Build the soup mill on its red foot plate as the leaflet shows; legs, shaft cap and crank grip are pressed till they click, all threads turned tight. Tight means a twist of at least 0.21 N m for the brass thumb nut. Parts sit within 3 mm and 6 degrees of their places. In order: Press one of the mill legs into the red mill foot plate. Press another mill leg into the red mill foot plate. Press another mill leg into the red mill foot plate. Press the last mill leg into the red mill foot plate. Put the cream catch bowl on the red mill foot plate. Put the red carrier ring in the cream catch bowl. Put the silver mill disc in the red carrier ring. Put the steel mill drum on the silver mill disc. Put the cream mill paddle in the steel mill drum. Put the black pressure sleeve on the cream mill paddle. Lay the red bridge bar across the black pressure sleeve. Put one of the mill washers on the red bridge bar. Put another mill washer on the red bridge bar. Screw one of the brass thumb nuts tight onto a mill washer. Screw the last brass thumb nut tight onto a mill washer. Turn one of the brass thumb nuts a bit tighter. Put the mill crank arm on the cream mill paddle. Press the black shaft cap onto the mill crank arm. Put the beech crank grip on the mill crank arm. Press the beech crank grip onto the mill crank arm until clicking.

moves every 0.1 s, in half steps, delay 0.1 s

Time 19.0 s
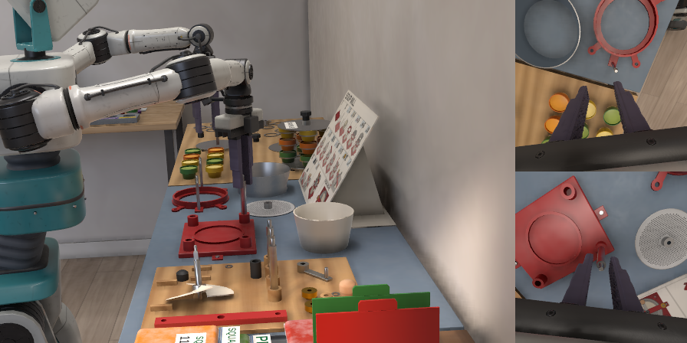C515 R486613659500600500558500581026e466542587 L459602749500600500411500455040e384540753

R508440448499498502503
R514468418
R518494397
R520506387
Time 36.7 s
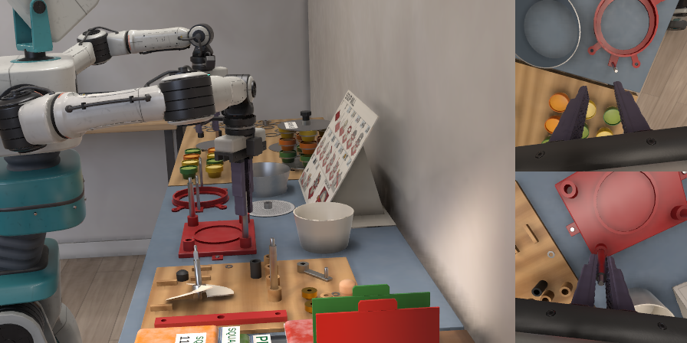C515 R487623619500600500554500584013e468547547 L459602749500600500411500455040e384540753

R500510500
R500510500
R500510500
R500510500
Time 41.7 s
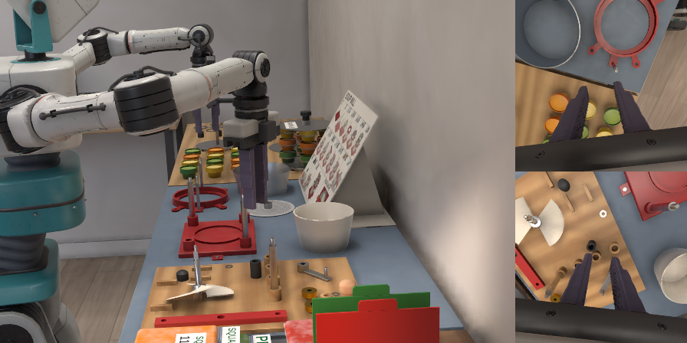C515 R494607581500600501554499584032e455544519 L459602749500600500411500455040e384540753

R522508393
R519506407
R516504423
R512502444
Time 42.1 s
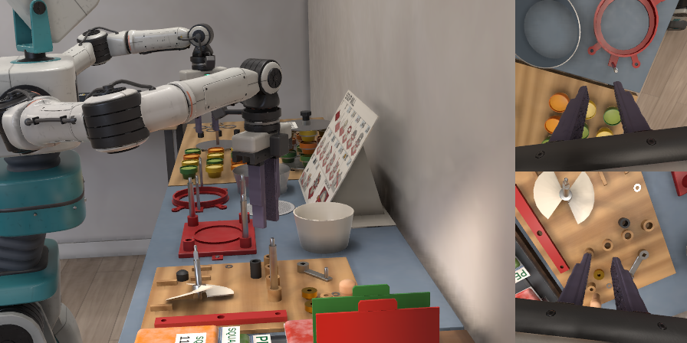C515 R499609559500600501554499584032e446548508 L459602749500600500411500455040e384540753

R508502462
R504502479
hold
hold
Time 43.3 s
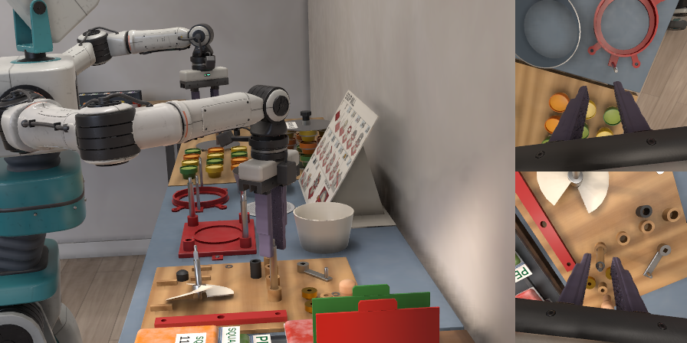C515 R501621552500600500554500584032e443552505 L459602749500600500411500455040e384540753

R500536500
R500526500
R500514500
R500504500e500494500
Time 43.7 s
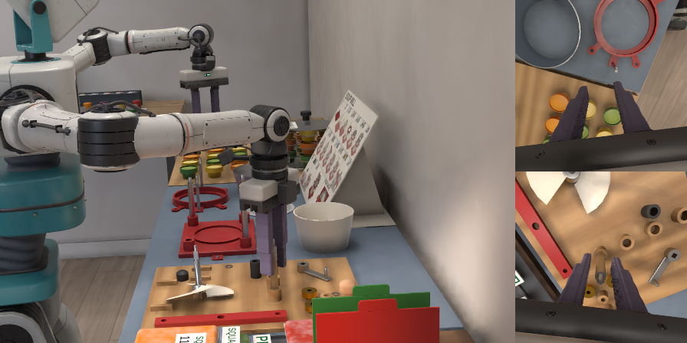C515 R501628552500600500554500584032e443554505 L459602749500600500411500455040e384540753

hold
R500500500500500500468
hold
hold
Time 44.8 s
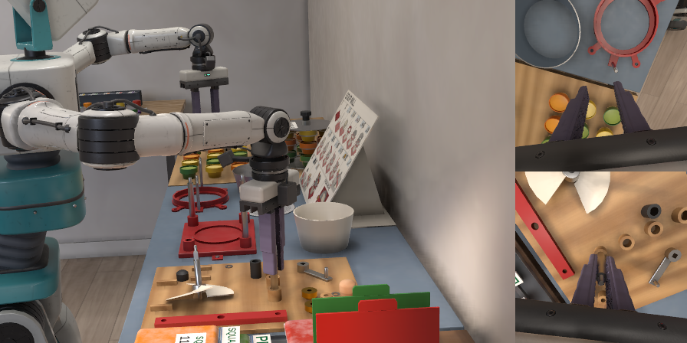C515 R501628552500600500554500584013e443554505 L459602749500600500411500455040e384540753

R494452508
R488452521
R467470548
R448490577
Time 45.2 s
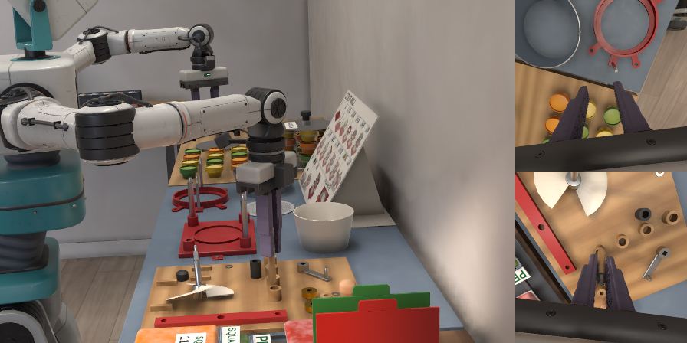C515 R500619554500600500554499584013e443551505 L459602749500600500411500455040e384540753

R439500590e522490522
R435502595499500502500e530484530
R434500597
R433500599
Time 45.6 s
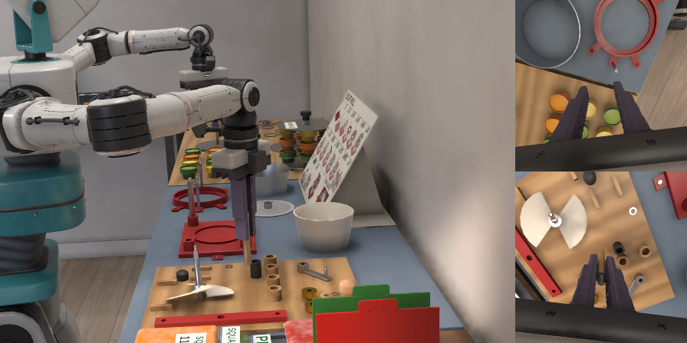C515 R485618576500600499554501584013e450549512 L459602749500600500411500455040e384540753

R431502598
R434502597
R434502597
R435502595e543484579
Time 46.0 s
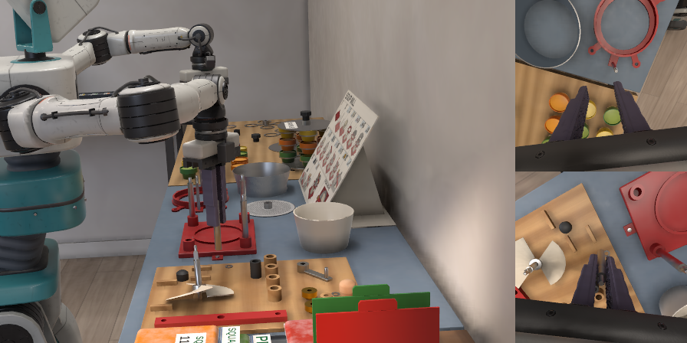C515 R472618595500600499554501584013e457547522 L459602749500600500411500455040e384540753

R442502585
R452500570
R465500552
R476500535
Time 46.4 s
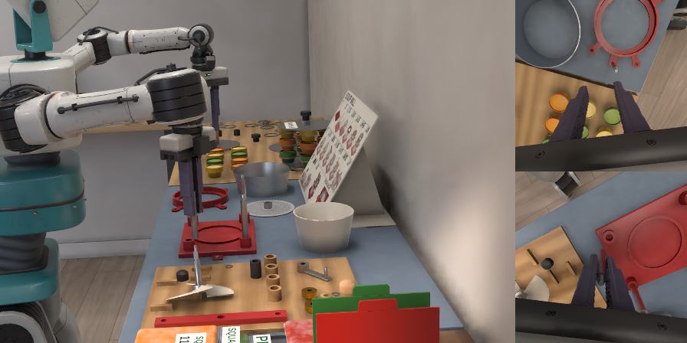C515 R459619613500600499554501584013e466545539 L459602749500600500411500455040e384540753

R488500519
hold
hold
hold
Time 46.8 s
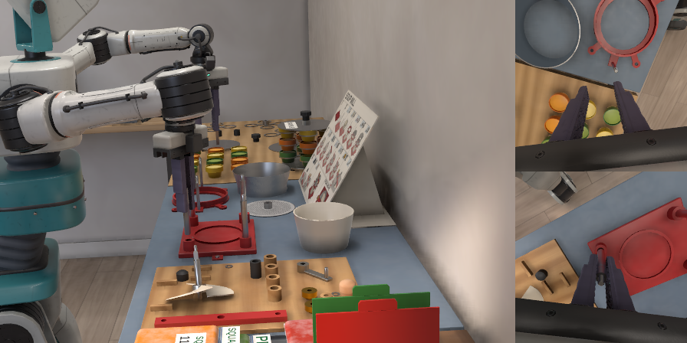C515 R456619618500600500554500584013e467544544 L459602749500600500411500455040e384540753

R501502498
R501506498
R501510498
R501512498
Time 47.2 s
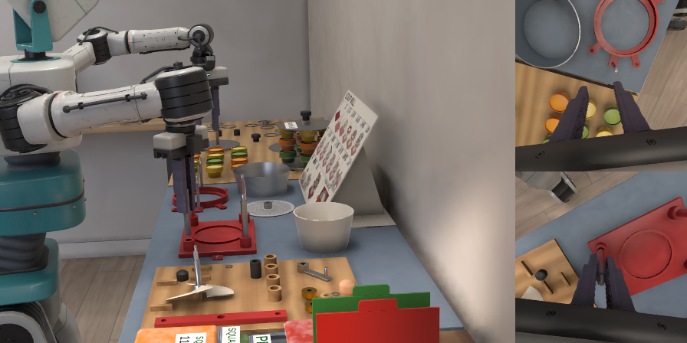C515 R456619618500600500554500584013e467545544 L459602749500600500411500455040e384540753

R500512500
R500510500
R500510500
R500510500
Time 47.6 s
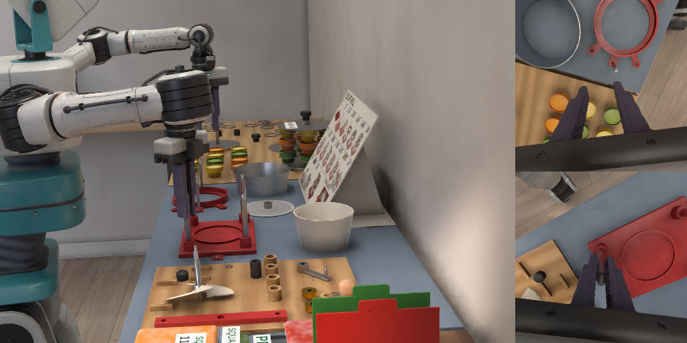C515 R456622618500600500554500584013e467546544 L459602749500600500411500455040e384540753

R500512500
R500512500
R500510500
R500510500
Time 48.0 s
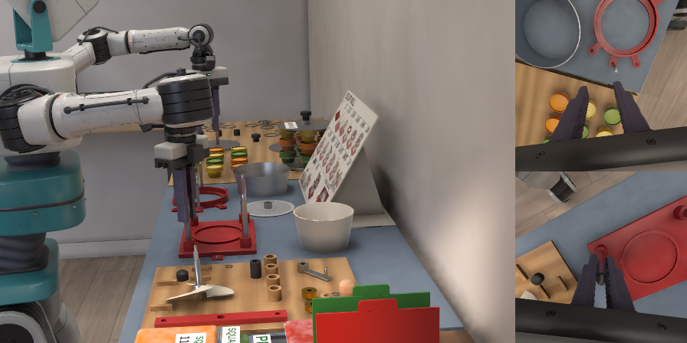C515 R456625618500600500554500584013e468548544 L459602749500600500411500455040e384540753

R500510500
R500508500
hold
hold
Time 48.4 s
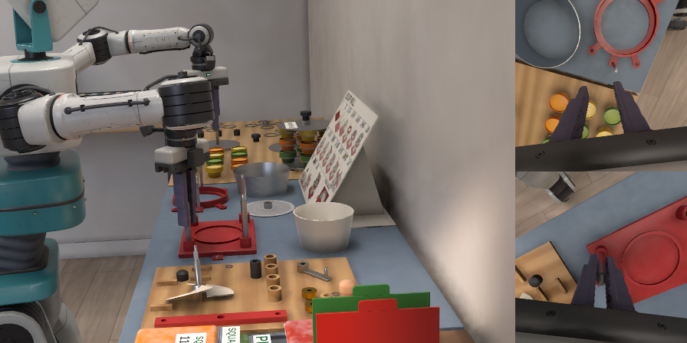C515 R456627618500600500554500584013e468549544 L459602749500600500411500455040e384540753

hold
R500508500
R500518500
R500522500
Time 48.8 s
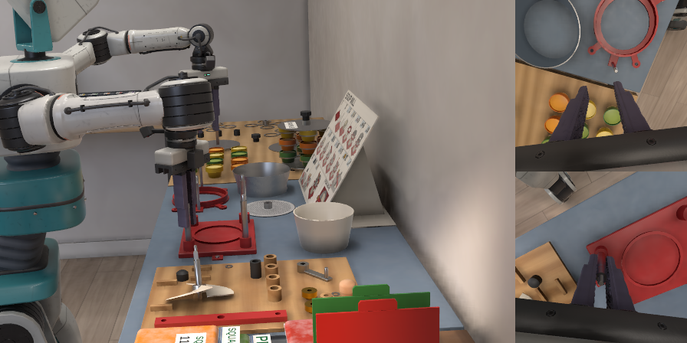C515 R456627618500600500554500584013e468549544 L459602749500600500411500455040e384540753

R498530499
R500530500
hold
hold
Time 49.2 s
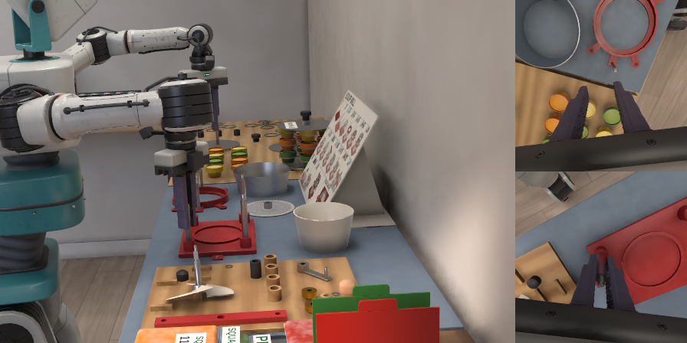C515 R456628618500600500554500584014e468550545 L459602749500600500411500455040e384540753

hold
R500516500
R500508500
R500500500e499492502
R500494500
hold
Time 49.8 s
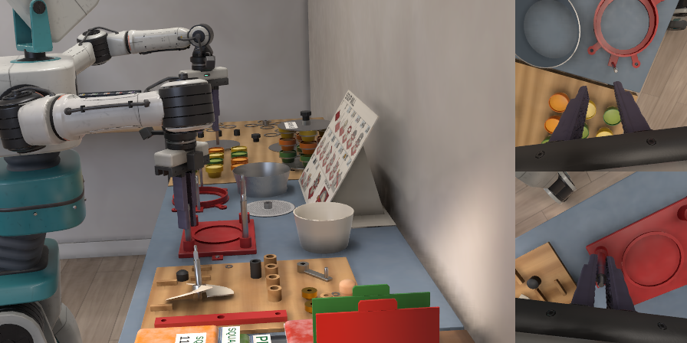C515 R456628618500600500554500584013e468549545 L459603749500600500411500455040e384541753

hold
hold
hold
R500500500500500500500
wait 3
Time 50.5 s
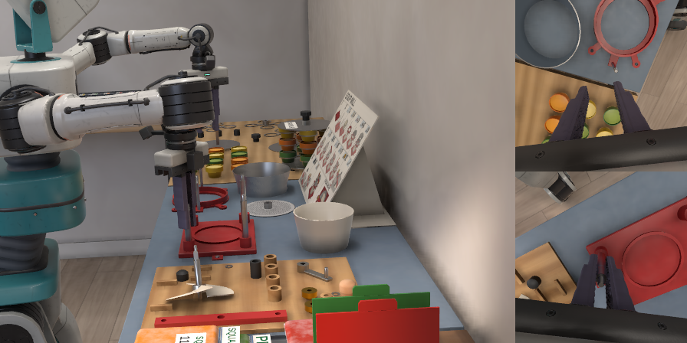C515 R456628618500600500554500584013e468549545 L459602749500600500411500455040e384540753

R500500500500500500513
hold
hold
hold
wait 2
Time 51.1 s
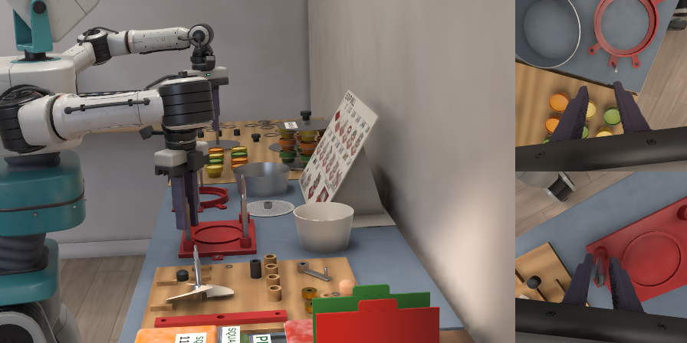C515 R456628618500600500554500584026e468549545 L459602749500600500411500455040e384540753

R498478499
R500452500
R502430501
R504420500500502500500
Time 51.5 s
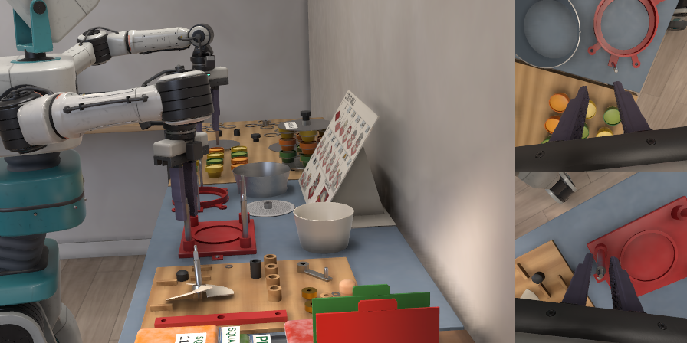C515 R456621618500600500554500584026e467546544 L459602749500600500411500455040e384540753

R530426502503514499500
R563444504504530497500
R592474508504544496500e496488496
R611496510505554494500e500496504
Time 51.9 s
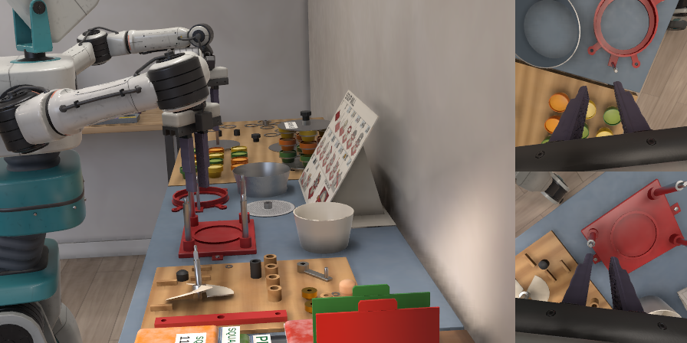C515 R465606619502600502567497574026e466540542 L459602749500600500411500455040e384540753

R620506510506558492500e504502511
R621510509505558489500
R617524507504556488500
R610538508504552488500
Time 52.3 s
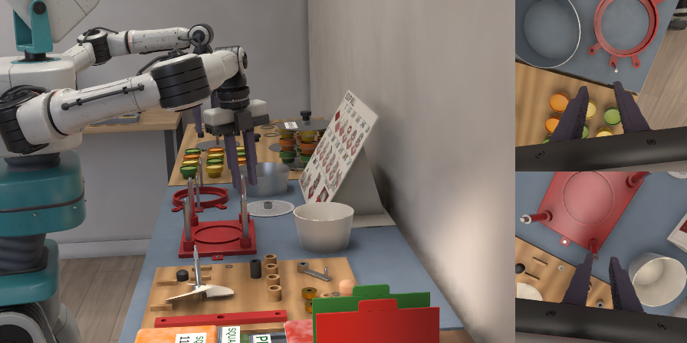C515 R491608621509600504592490539026e466540545 L459602749500600500411500455040e384541753

R593550506503544490500
R573552505502536492500
R552544503502524492500
R534530503501516494500
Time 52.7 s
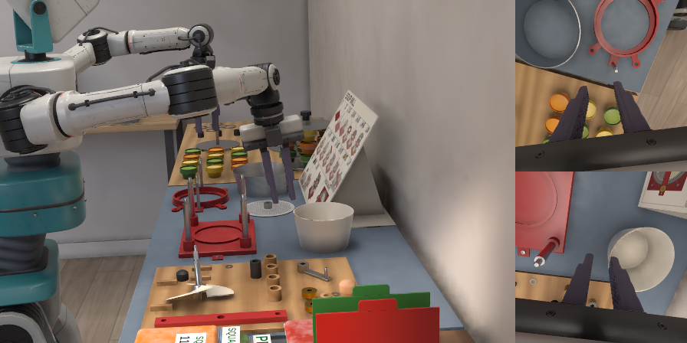C515 R510618622515599501599485508026e469545552 L459602749500600500411500455040e384541753

R517516502
hold
hold
hold
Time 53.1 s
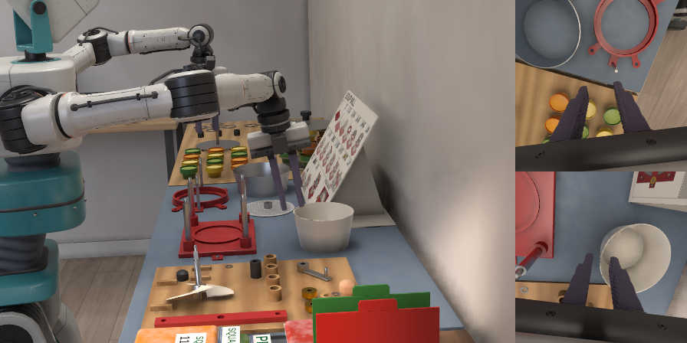C515 R513621622517599501599483503026e469547554 L459602749500600500411500455040e384541753

R503514499
R506528501
R506536501
R506534501498500499500
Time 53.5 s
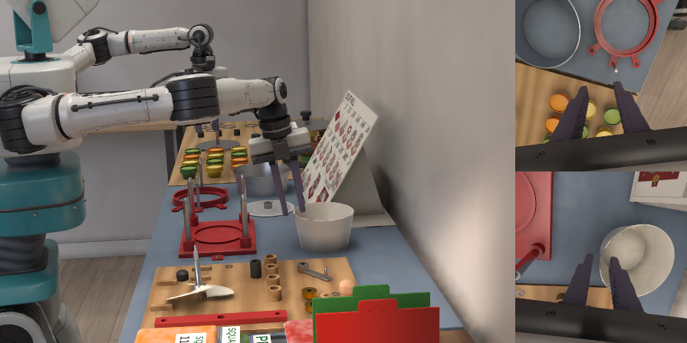C515 R514625622517599501598483503026e470549555 L459602749500600500411500455040e384541753

R506530501
R504524500
R501514498
hold
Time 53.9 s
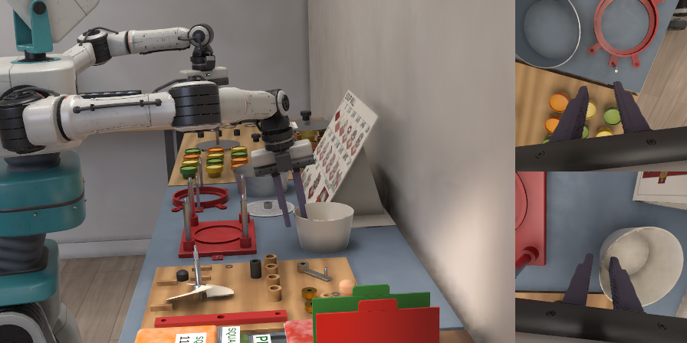C515 R515631622517599500598483503026e470552556 L459602749500600500411500455040e384541753

hold
R500500500500500500474
hold
hold
hold
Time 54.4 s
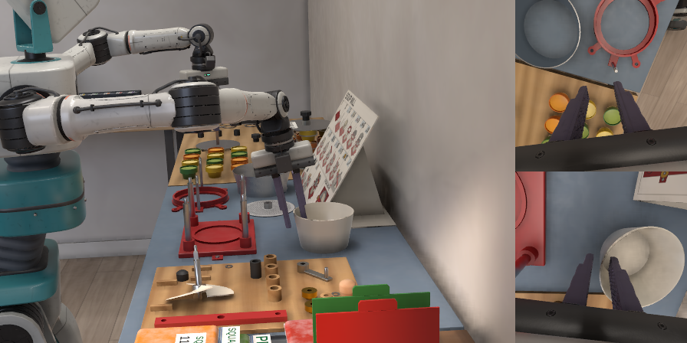C515 R515631622517599500598483503014e470552556 L459602749500600500411500455040e384541753

hold
hold
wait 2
R500482500
R497462501
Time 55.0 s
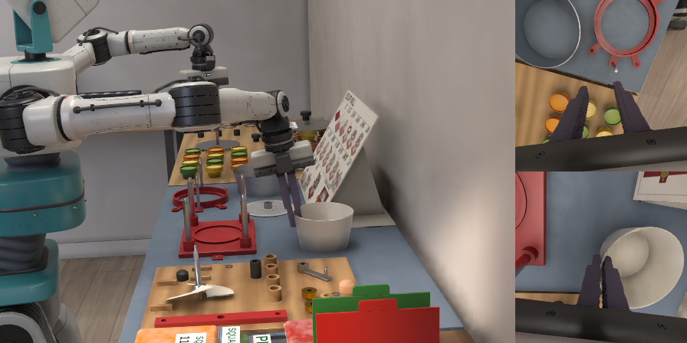C515 R515631622517599500598483504005e470552556 L459602749500600500411500455040e384541753

R484444505
R466434510
R447422516e491452491
R430418519e490450493
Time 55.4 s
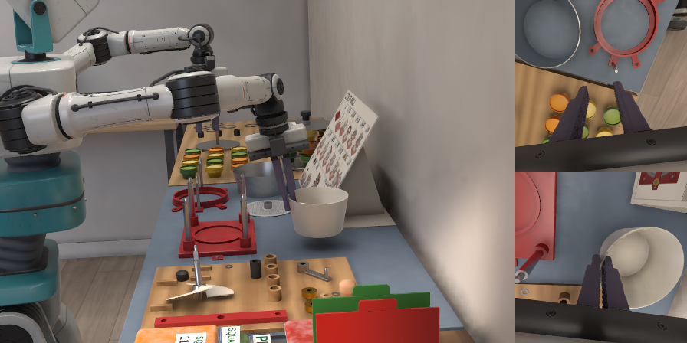C515 R511620623517598500598483503005e469547555 L459602749500600500411500455040e384541753

R425418521e488450496
R423420520
R417430523
R409444526
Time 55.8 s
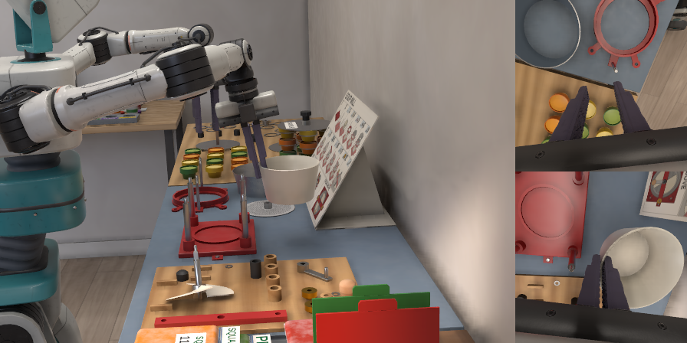C515 R495602627518598500598482503005e467536554 L459602749500600500411500455040e384540753

R399468528
R394492530
R399520528
R412546525
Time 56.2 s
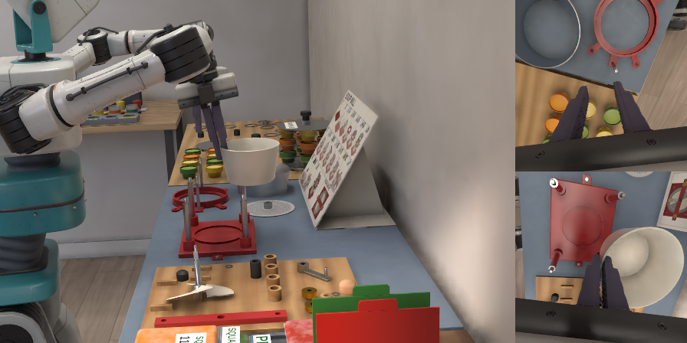C515 R471595634518598500598482503005e465529560 L459602749500600500411500455040e384540753

R437576518
R462596510e513534524
R475592505e510532521
R479578505
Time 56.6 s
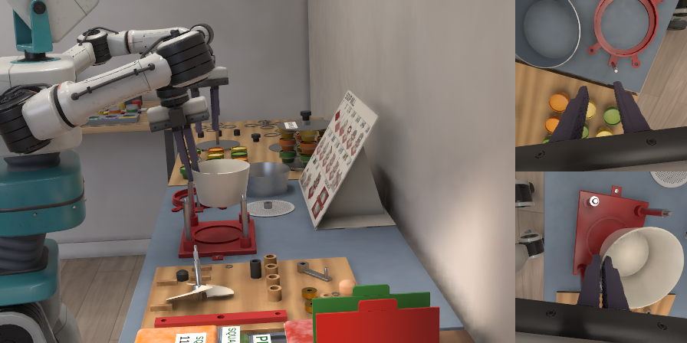C515 R458612637517599500598483503005e467535567 L459602749500600500411500455040e384540753

R487556505
R494536504
R497518501
hold
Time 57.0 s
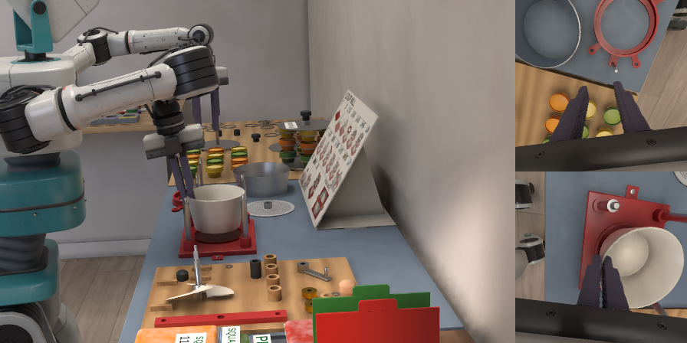C515 R456623638517599500598483503005e468539569 L459602749500600500411500455040e384541753

hold
hold
R502502501
R502506501
R502510501
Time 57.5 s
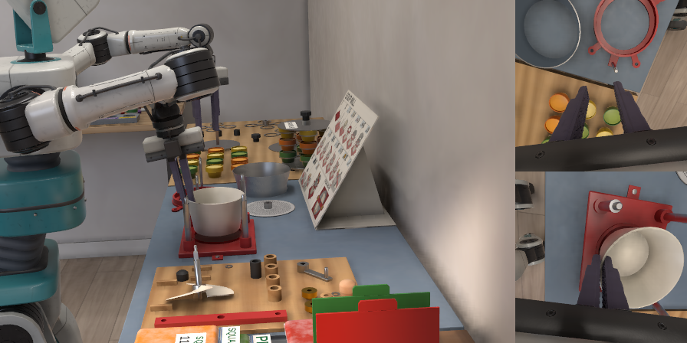C515 R456624638517599500598483503005e469540569 L459602749500600500411500455040e384541753

R502510501
R500510500
R500510500
R500510500
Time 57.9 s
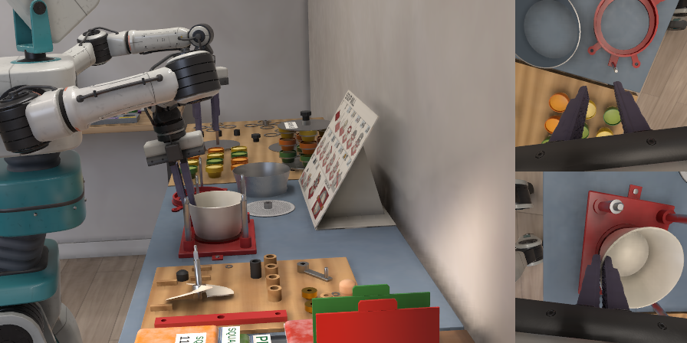C515 R456627638517599500598483503005e469541570 L459602749500600500411500455040e384541753

R500506500
R500502500
hold
R500500500502500501500
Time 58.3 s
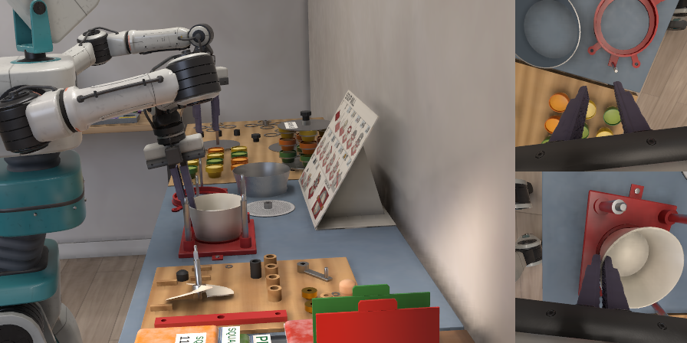C515 R456628638517598500598483503005e469542570 L459602749500600500411500455040e384541753

hold
R500502500500500500510
R500502500500500500500
hold
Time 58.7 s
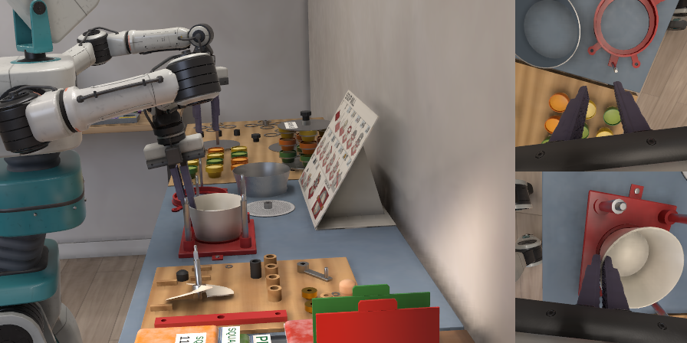C515 R456628638517598500598483503005e469542570 L459602749500600500411500455040e384541753

hold
hold
hold
R496480500 L495516493500514500497
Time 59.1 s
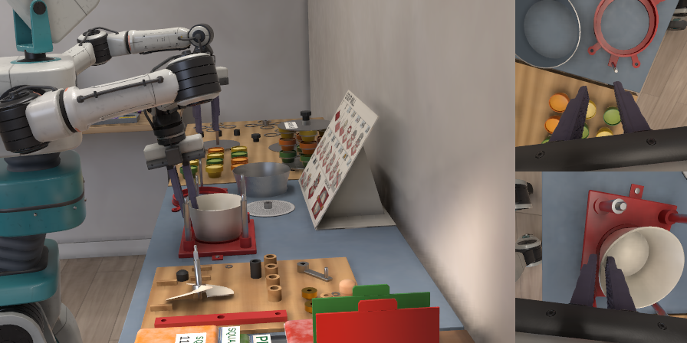C515 R456628638517598500598483503015e469542570 L459602749500600500411500455040e384541753

R494458495500498500509 L487532487500528500500
R498446472499490502500 L480546481500542500500
R503444444500478504524 L478552478500548500500
R509444415499468506500 L481546479500542500492
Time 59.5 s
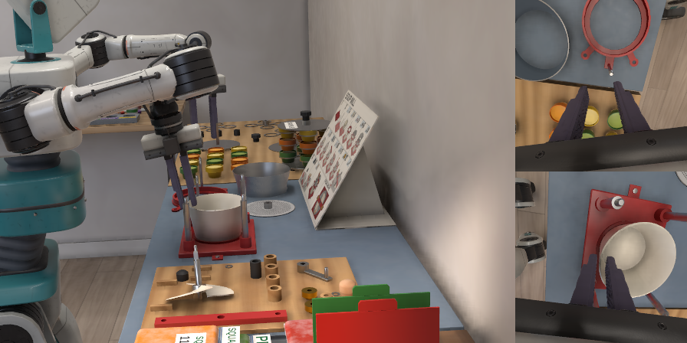C515 R455621636517599501598483507016e468538566 L456609746500600500404500473038e382543755

R512446399499462506515 L486530484500530500500
R515446394496458507500 L493516492500516500500
R514446391495458506514e451498373
R514446391495458506500e442504379
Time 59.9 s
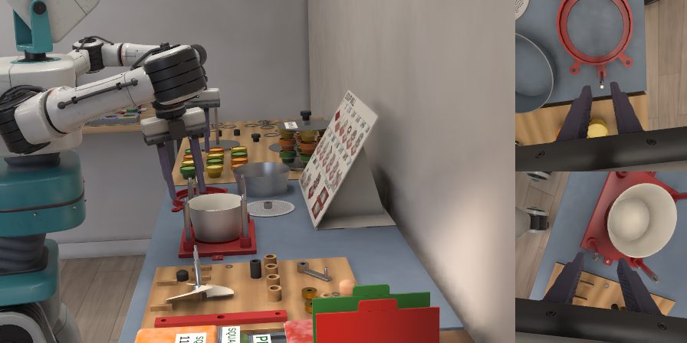C515 R458608615512599505593488534053e463536538 L453616743500600501400500497030e379546756

R515448389495458506514e435512392
R515448389495458506500
R517446390495458506514
R517446390493458505500
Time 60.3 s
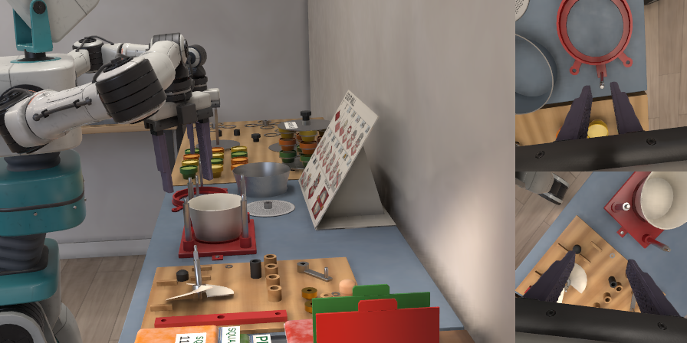C515 R461596591506600505578492562081e449539513 L453616743500600500400500497030e379546756

R516446392491460504511
R513452402491464504500
R513460415494470504504
R510470436495476502500 L500500500
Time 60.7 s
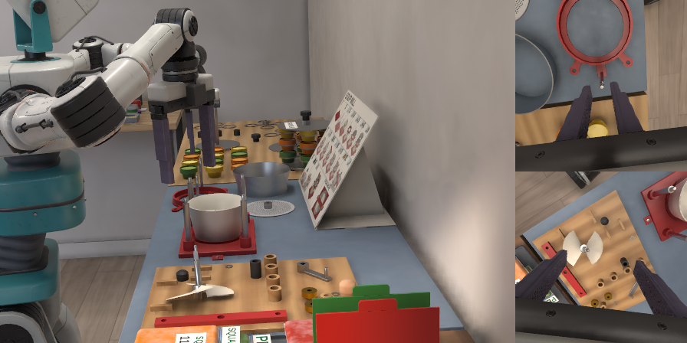C515 R464585568501600503556497583106e436544501 L453616743500600500400500497030e379546756

R506478456495484502500
R505488480
R503498495
hold
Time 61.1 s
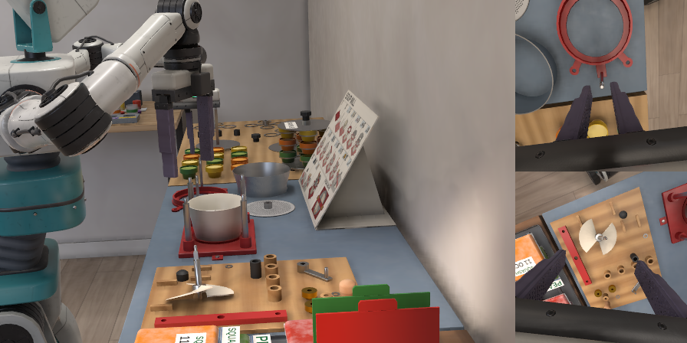C515 R466580558500600500545500589110e433545498 L453616743500600500400500497030e379546756

R500500500500500500500
R500500500
L500502500
L498514499
L499530497
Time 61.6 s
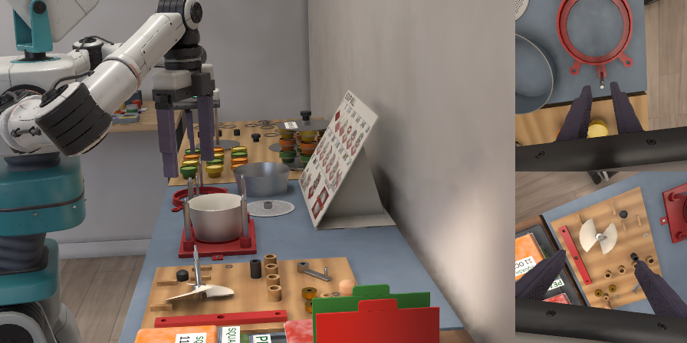C515 R466580557500600500545500589110e433545498 L453617743500600500400500497030e379546756

L499544497
L498552499
L498550499
L500542500
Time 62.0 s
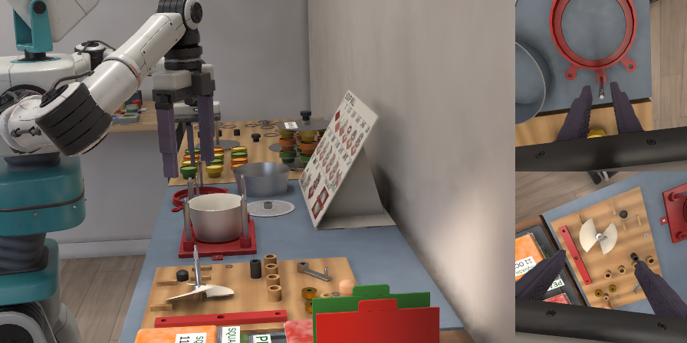C515 R466580557500600500545500589110e433545498 L453627742500600500400500497030e380549756

L502532501
L500524500
L500514500
hold
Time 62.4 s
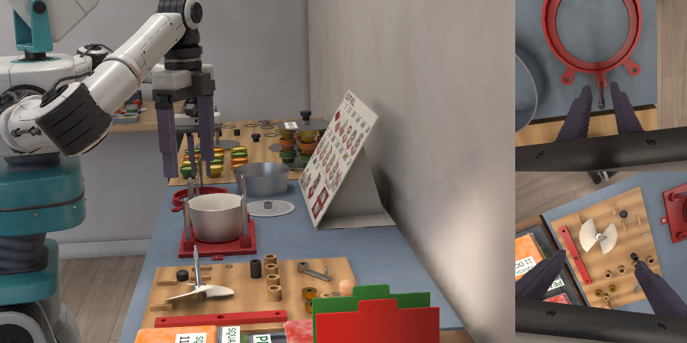C515 R466580557500600500545500589110e433545498 L453633742500600500400500497030e381551756

hold
L500498500500500500470
hold
hold
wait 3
